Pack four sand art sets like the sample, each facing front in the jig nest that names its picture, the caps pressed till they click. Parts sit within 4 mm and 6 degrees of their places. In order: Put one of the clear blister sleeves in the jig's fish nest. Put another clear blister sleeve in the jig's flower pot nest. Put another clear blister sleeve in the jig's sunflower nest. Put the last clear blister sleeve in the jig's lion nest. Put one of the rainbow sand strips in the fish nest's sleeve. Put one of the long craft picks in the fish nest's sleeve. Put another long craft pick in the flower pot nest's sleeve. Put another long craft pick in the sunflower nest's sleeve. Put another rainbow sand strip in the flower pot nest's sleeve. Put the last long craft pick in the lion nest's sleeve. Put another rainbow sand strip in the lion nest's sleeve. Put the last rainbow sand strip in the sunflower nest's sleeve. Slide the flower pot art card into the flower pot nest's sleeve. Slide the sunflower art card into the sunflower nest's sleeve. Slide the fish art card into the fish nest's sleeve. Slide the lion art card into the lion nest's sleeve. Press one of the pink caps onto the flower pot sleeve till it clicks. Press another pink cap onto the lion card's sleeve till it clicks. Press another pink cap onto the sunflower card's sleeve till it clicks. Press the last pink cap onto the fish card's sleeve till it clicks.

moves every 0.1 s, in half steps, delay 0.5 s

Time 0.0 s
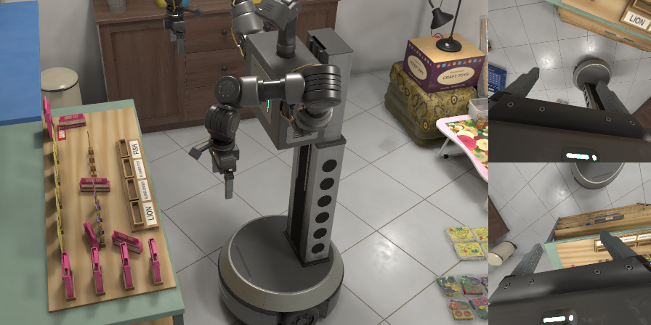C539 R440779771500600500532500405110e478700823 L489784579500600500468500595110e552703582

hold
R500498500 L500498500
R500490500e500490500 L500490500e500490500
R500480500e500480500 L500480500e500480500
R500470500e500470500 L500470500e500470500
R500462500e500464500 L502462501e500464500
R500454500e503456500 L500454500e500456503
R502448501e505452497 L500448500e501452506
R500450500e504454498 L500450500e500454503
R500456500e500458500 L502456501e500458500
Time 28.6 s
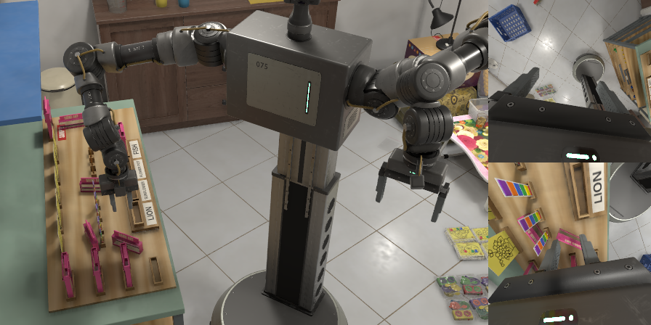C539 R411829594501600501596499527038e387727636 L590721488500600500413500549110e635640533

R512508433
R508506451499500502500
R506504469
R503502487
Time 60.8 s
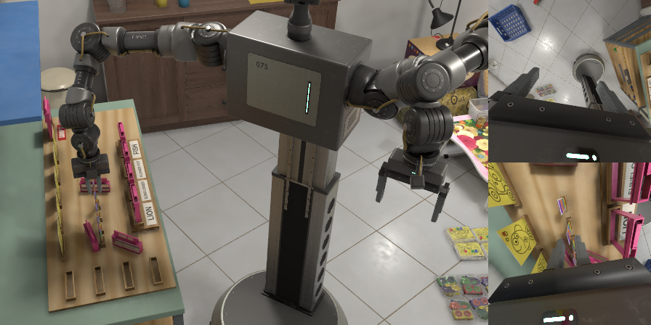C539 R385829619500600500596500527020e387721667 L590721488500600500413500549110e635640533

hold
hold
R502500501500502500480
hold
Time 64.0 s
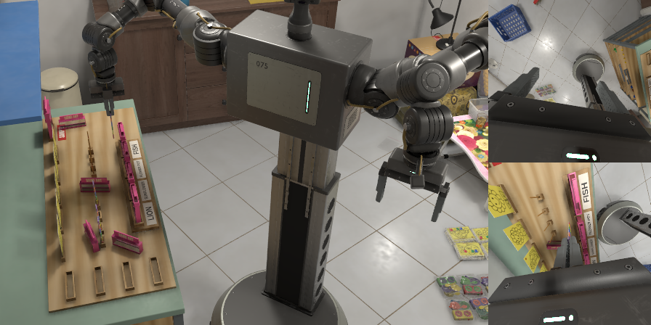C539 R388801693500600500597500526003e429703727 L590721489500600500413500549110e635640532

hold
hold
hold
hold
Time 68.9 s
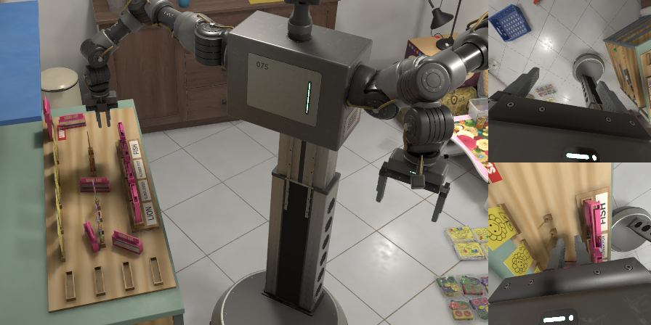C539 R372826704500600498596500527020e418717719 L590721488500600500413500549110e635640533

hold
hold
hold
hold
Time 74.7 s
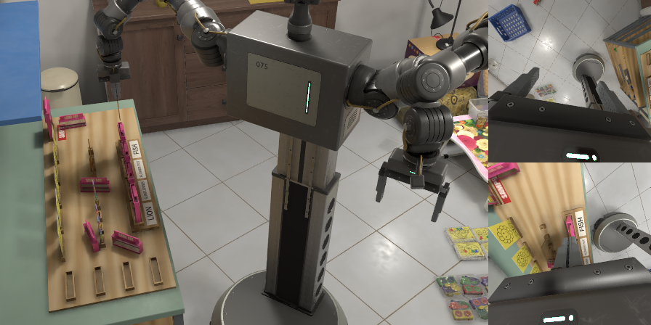C539 R389803718501600500596499527002e431689726 L590721488500600500413500549110e635640533

R500522500e498520503
R500546500
R498568499
R500578500502500501500
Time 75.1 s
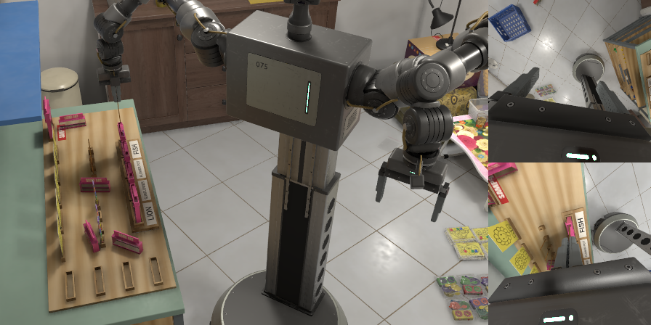C539 R389806718501600501596499527002e431690726 L589721488500600500413500549110e635640533

R503576500501500506500
R506564499503500510500
R507544498
R506526499
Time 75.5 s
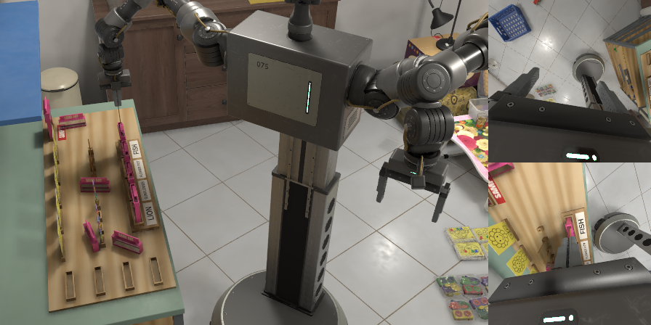C539 R389812718501600500596499527002e429694726 L590721488500600500413500549110e635640533

R503512500
hold
hold
hold
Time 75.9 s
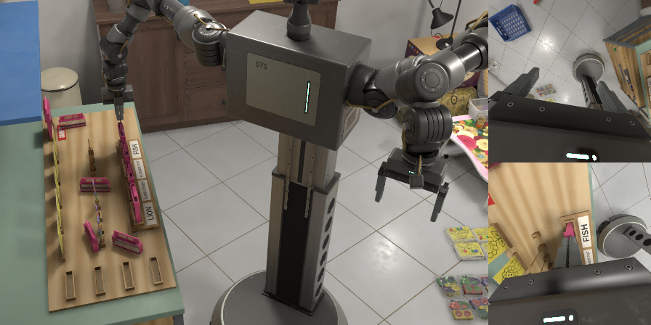C539 R390828718496600502596503527002e425705725 L589721489500600500413500549110e635640533

hold
hold
R500500500500500500518
R500500500
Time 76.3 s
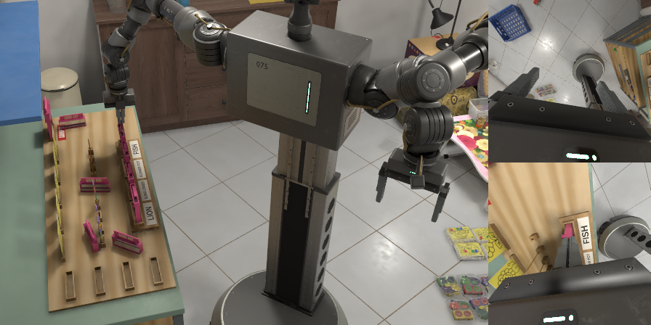C539 R390829718496600502596503527002e425706724 L589721488500600500413500549110e635640533

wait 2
R502496501
R502490501
R500484500
R500482500
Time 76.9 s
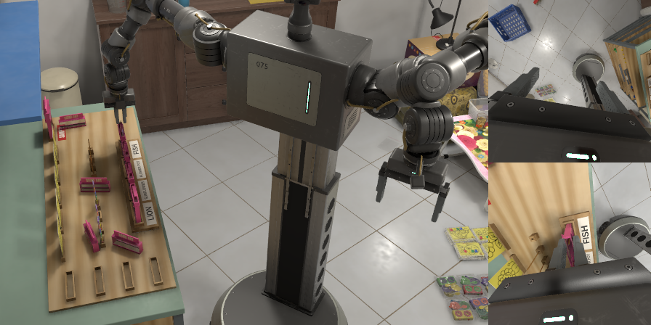C539 R390829718496600502596503527020e425706724 L590721488500600500413500549110e635640533

R494482495
R484484485e497498498
R469490471
R454498459498500499500
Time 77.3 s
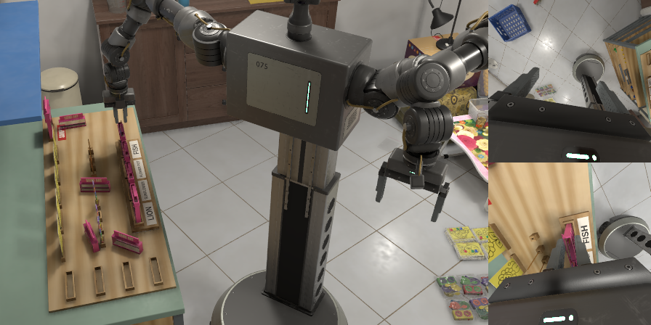C539 R390828718496600502596503527020e425705725 L590721488500600500413500549110e635640533

R439508445500500497500
R423514432500500497500
R423516432498500496500
R433518440
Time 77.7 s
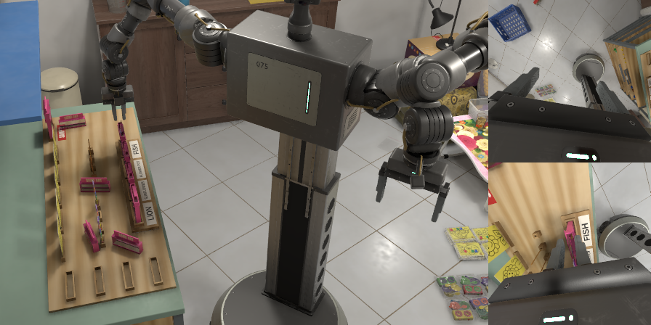C539 R388824716496600502596503527020e424704724 L590721489500600500413500549110e635640533

R449516452
R462512465500500500500
R476506479
R489502491500500500500
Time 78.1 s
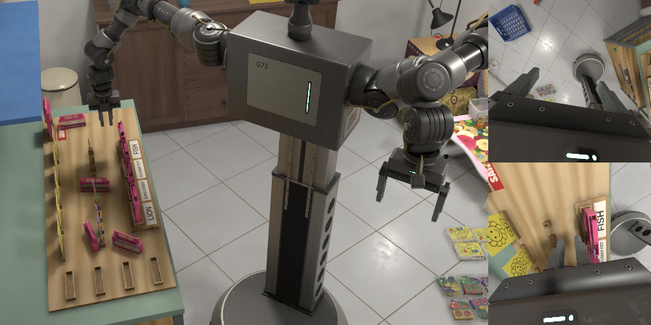C539 R374826704498600501596502527020e412708713 L590721489500600500413500549110e635640533

hold
hold
hold
hold
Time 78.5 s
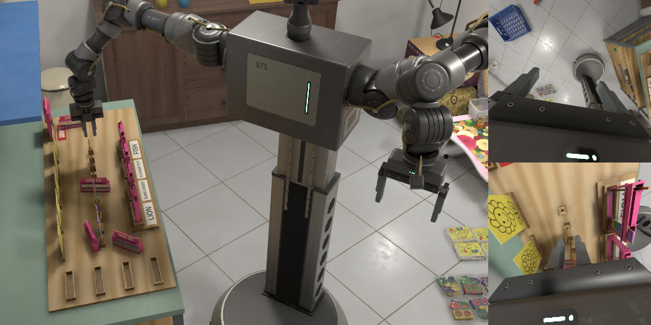C539 R364829694499600500596500527020e404712704 L589721488500600500413500549110e635640533

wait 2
R500512500e488498486
R502522501501500498500e481504475
R502524501e480506474
R500518500
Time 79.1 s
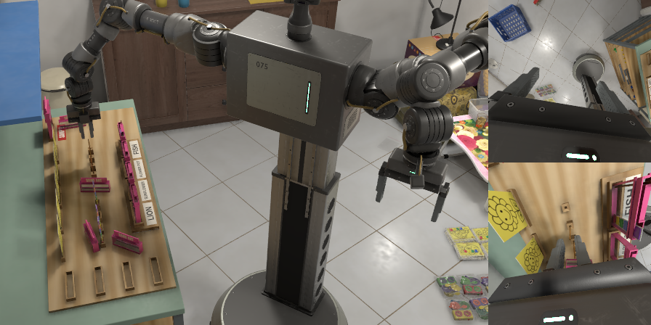C539 R364829694500600500596500527020e403712704 L590721488500600500413500549110e635640533

R502510501
hold
hold
R500498500500500500496
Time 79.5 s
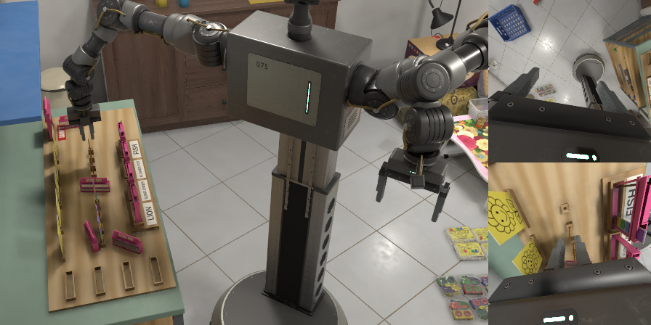C539 R364833694500600501596500527020e401712700 L590721488500600500413500549110e635640533

hold
hold
R500500500500500500496
hold
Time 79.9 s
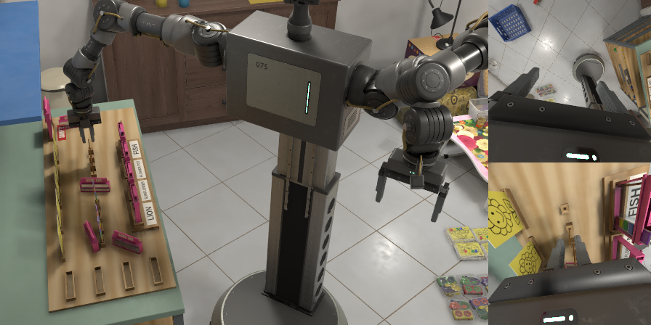C539 R364834694500600501596500527020e400712698 L590721488500600500413500549110e635640533

R502500501500500500497
hold
R500500500500500500497
hold
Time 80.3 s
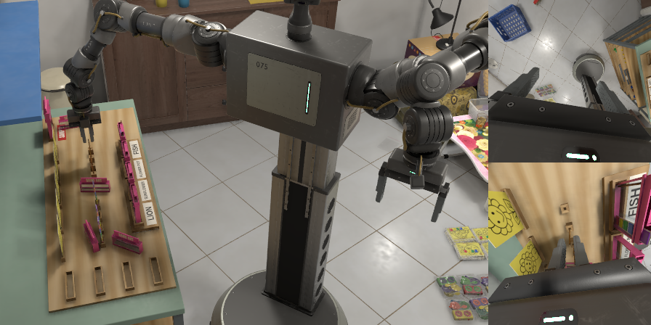C539 R364834694500600501596499527012e400712698 L589721488500600500413500549110e635640533

hold
R500498500500500500497
R500484500
R500466500e514480521
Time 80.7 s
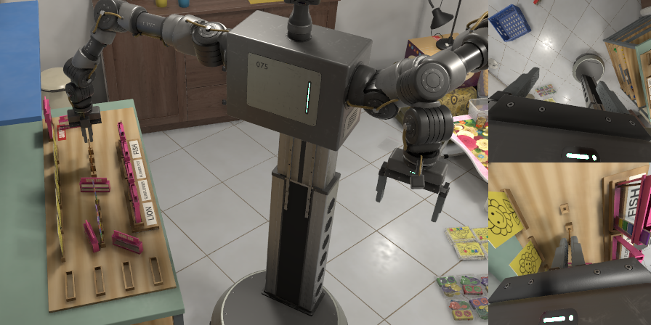C539 R364834694500600501596499527003e400712698 L590721488500600500413500549110e635640533

R503446500500500500506e521470532
R504430498
R515418497
R531416496
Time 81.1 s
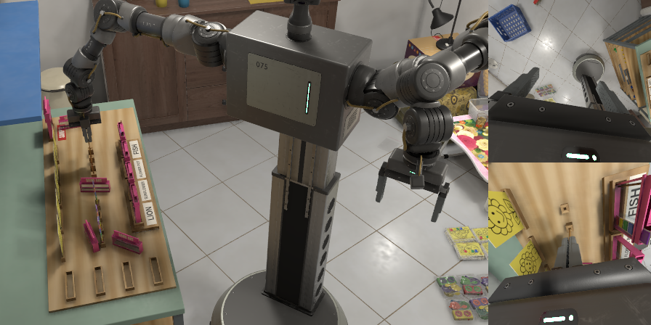C539 R364833694500600501596499527002e401712699 L589721488500600500413500549110e635640533

R551426494
R567438489
R585456485498498499500
R599468484
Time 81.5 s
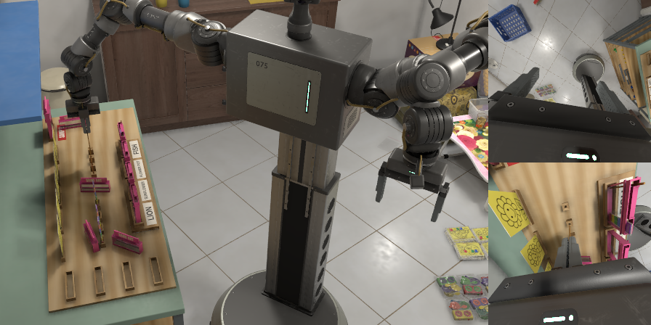C539 R365819694500600501596500527002e407705707 L589721488500600500413500549110e635640532

R594476484
R580482486e542484528
R559486490e531492519
R541490494
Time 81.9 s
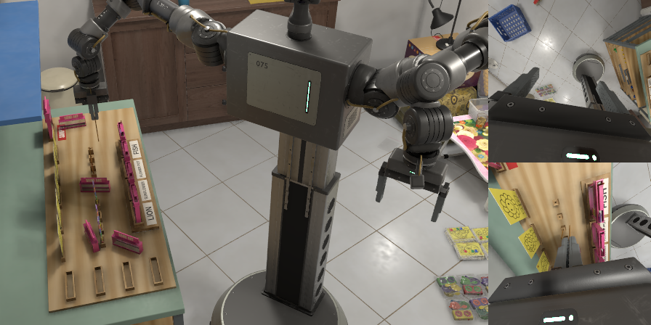C539 R375807692500600501596500527002e415699715 L590721489500600500413500549110e635640532

R521496496
hold
hold
hold
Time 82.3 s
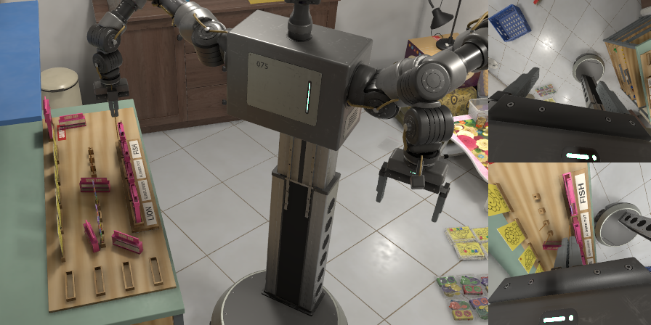C539 R394802689500600501596500528002e425693723 L590722488500600500413500549110e635640533

hold
hold
hold
R500502500502500501500
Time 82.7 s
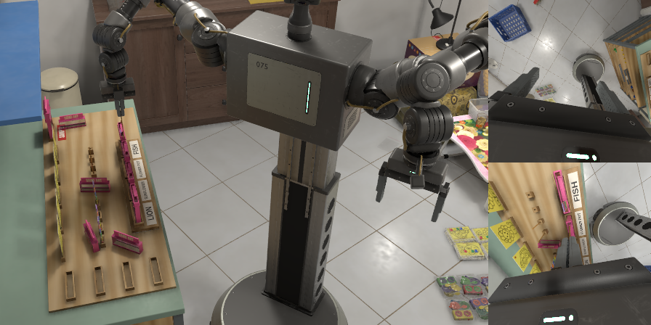C539 R397801689500600500596499528002e428692724 L590721488500600500413500549110e635640533

R500506500504500501500
R500508500
R500512500
R500518500
R500520500
R500514500
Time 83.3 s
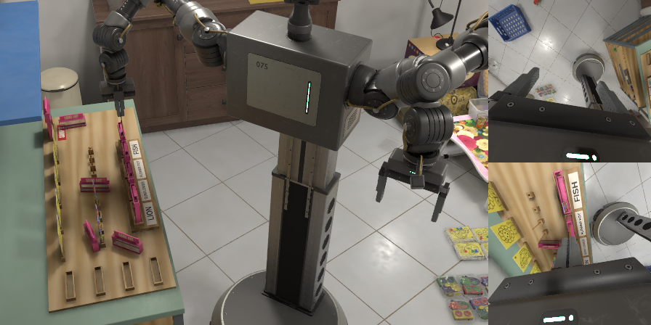C539 R397801689500600501596500528002e427692724 L590721488500600500413500549110e635640533

hold
hold
hold
R500522500
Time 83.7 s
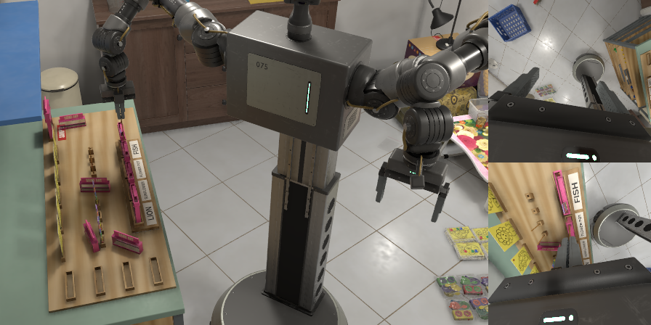C539 R397805689500600502596499528002e425694723 L590721488500600500413500549110e635640533

R500546500
R500568500
R500576500e469544481
R503576500501500506500e472542481
R507564498501500508500e478536486
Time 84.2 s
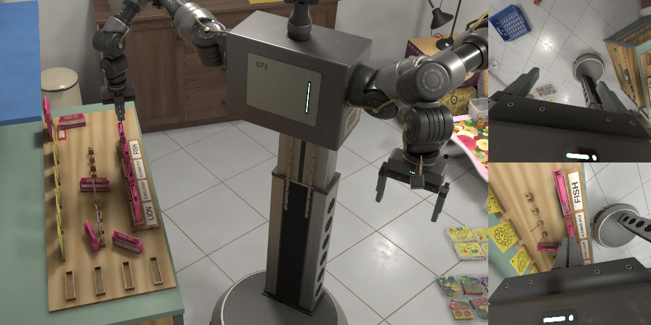C539 R397806689500600502596499528002e425694723 L590721488500600500413500549110e635640533

R508544499502500507500
R504524498
R503512500
hold
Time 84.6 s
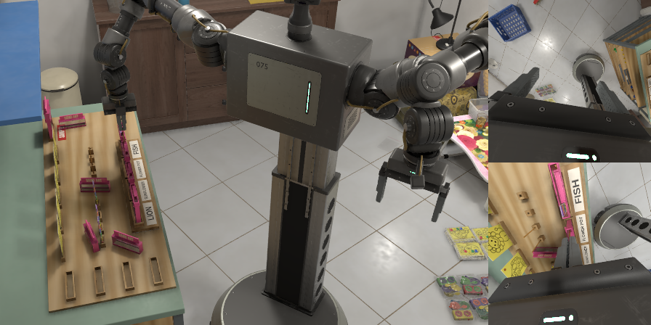C539 R397820688500600502596499528002e418703718 L589721488500600500413500549110e635641533

hold
hold
hold
R500500500500500500518
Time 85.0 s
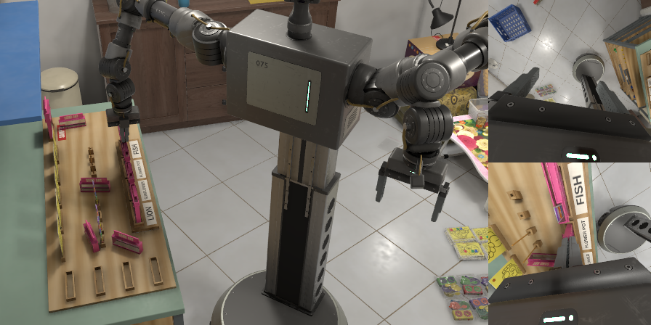C539 R398829688496600503596503528002e415707716 L590721488500600500413500549110e635640532

hold
R500500500
hold
hold
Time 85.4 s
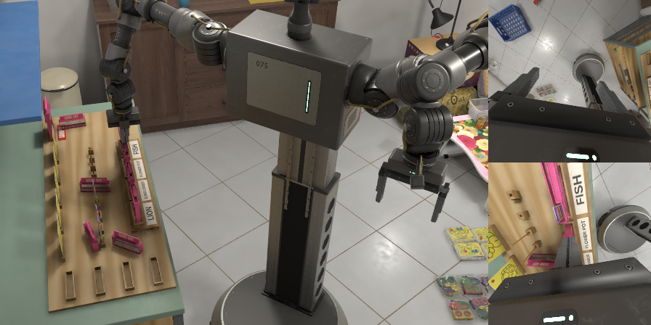C539 R398829688496600503596503528002e415707716 L589721488500600500413500549110e635640532

hold
R500492500
R500480500
R494472498
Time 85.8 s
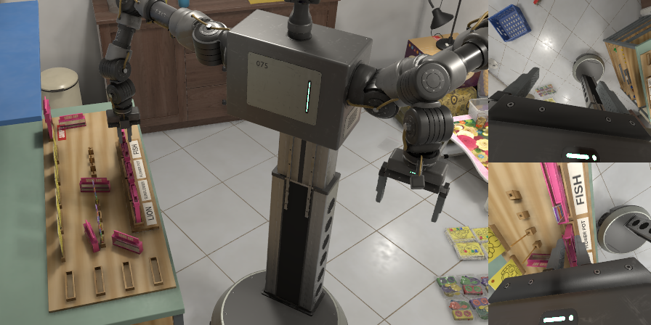C539 R398829688496600503596503528020e415707716 L590721488500600500413500549110e635640532

R481474495
R463480492498500499500
R447486489
R428498484498500496500
R412518482
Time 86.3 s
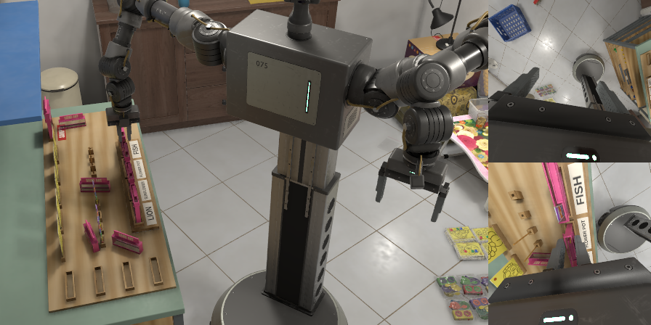C539 R398827688496600503596503528020e416706717 L589721488500600500413500549110e635640532

R409528480497502498500e450530448
R420528483497502498500e455530450
R436520488
R455514493
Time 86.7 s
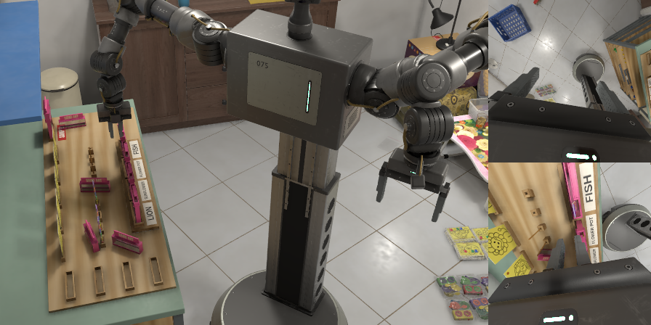C539 R390823687497600502596502528020e415704716 L590721488500600500413500549110e635640532

R472508496500500500500
hold
R498500499
hold
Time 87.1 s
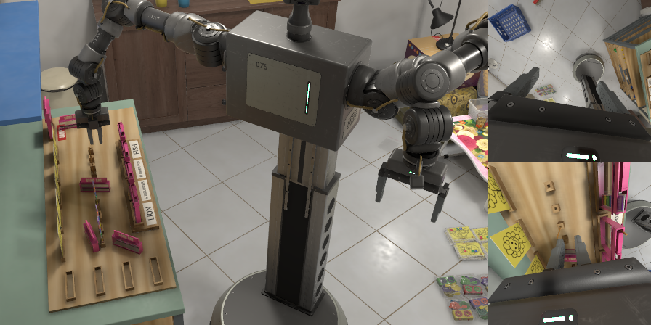C539 R372828683500600500596500527020e405709706 L589721488500600500413500549110e635641533

hold
hold
hold
hold
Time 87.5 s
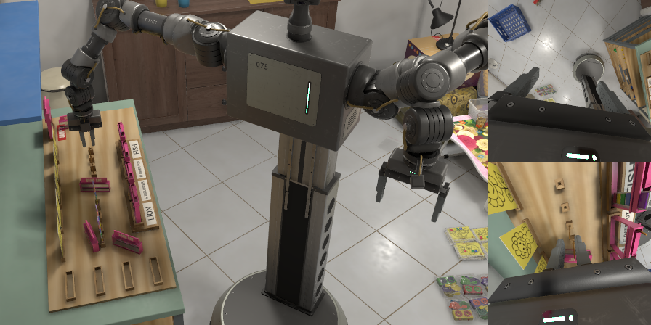C539 R367829682500600500596500527020e401711701 L590721488500600500413500549110e635641533

R500510500
R499520502
R499522502
R499518502
R500510500
R500504500
hold
R502500501500500500496
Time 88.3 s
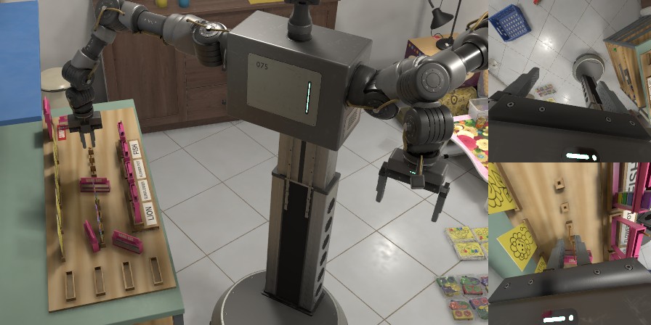C539 R367832682500600500596500527020e400712698 L590721488500600500413500549110e635641533

hold
hold
R500498500500500500496
hold
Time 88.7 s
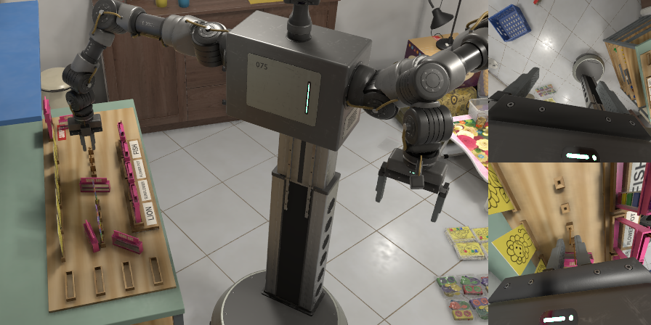C539 R367834682500600500596500527020e399713697 L590721488500600500413500549110e635641533

R500500500500500500497
hold
R500500500500500500497
hold
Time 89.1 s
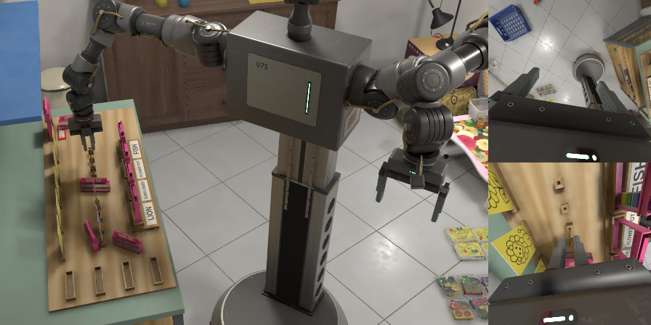C539 R367834682500600500596500527016e399713697 L590721488500600500413500549110e635641533

hold
R501494498
R500484500500498500497
R500470500
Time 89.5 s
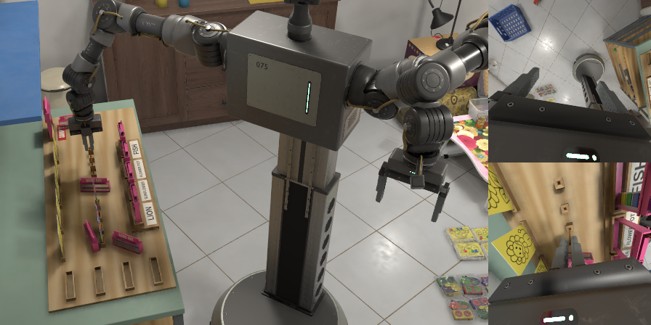C539 R367834682500600500596500527008e399713697 L590721488500600500413500549110e635641533

R500458500500500500500
R507446495500500500506
R519438489
R534438479
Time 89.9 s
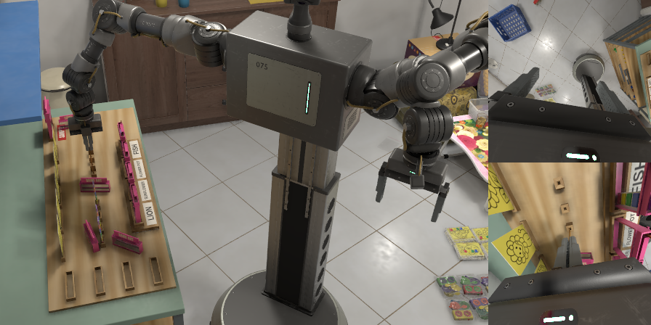C539 R367833682500600500596500527002e400712698 L589721488500600500413500549110e635641533

R549442470
R566448461
R581454452
R590458446
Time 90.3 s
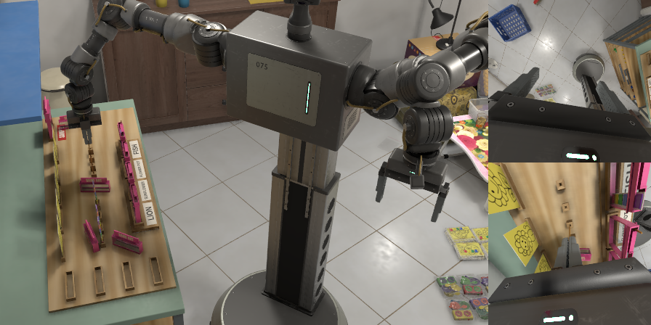C539 R367825682500600500596500527002e403710703 L589721488500600500413500549110e635641533

R592462445
R586466448
R576470455
R560478466
